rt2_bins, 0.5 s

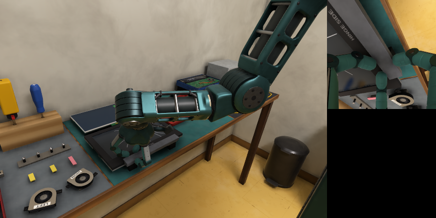R 350 263 856, 21 2 -98, -48 87 -9, 26, tips 0 -18 134, 24 14 137, -15 9 135. Base. Camera -53 534 1269, 64 -62 -45, -67 -74 6

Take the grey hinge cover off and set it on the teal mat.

0 127 128 148 124 128 128 237 128 123 131 133 131 133 123 131 133 128 128 128
